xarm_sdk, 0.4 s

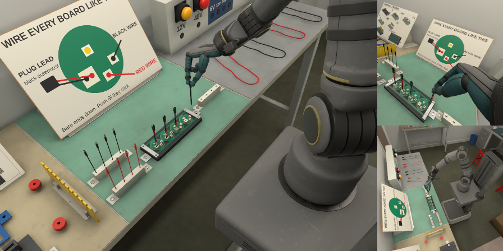R 438 -54 140, -1 48 -88, 99 15 7, 0, tips 13 33 105, 13 46 106, 6 37 55. Base. Camera 18 404 635, 47 -49 -73, -75 -66 -4
arm.set_servo_cartesian([437.8, -54.2, 140.2, 175.6, -28.6, 100.8])
arm.set_gripper_position(0)
arm.move_thumb(13.5, 33.0, 105.2)
arm.move_index(13.5, 46.1, 106.2)
arm.move_middle(5.6, 37.3, 54.9)
base.move(0.0, 0.0, 0.0)

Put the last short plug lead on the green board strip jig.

arm.set_servo_cartesian([433.4, -25.9, 126.8, 178.9, -29.9, 85.5])
arm.move_thumb(14.1, 41.1, 102.6)
arm.move_index(14.7, 37.7, 103.6)
arm.move_middle(5.6, 37.3, 54.8)
